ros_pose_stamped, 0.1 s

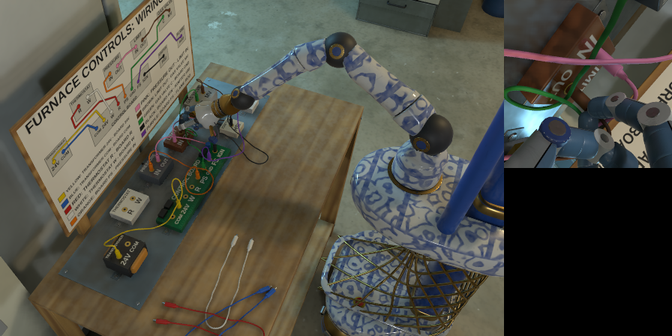R 801 92 899, 77 24 -60, 57 17 80, 15, tips 0 28 101, 7 5 142, -8 5 142. Base. Camera 132 1041 2071, 26 -58 -77, -91 -41 1
pose: {position: {x: 0.8010, y: 0.0919, z: 0.8988}, orientation: {x: 0.533, y: 0.717, z: 0.363, w: 0.265}}
gripper: {position: 0.0145}
thumb: {thumb_x: 0.0000, thumb_y: 0.0285, thumb_z: 0.1012}
index: {index_x: 0.0067, index_y: 0.0048, index_z: 0.1417}
middle: {middle_x: -0.0078, middle_y: 0.0046, middle_z: 0.1416}
base: {forward: 0.0000, left: 0.0000, turn_left: 0.000}

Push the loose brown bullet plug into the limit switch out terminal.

pose: {position: {x: 0.8043, y: 0.0922, z: 0.8930}, orientation: {x: 0.534, y: 0.720, z: 0.358, w: 0.260}}
gripper: {position: 0.0181}
thumb: {thumb_x: 0.0000, thumb_y: 0.0284, thumb_z: 0.1014}
index: {index_x: -0.0102, index_y: -0.0050, index_z: 0.1292}
middle: {middle_x: 0.0098, middle_y: -0.0057, middle_z: 0.1281}
base: {forward: 0.0001, left: 0.0001, turn_left: 0.000}
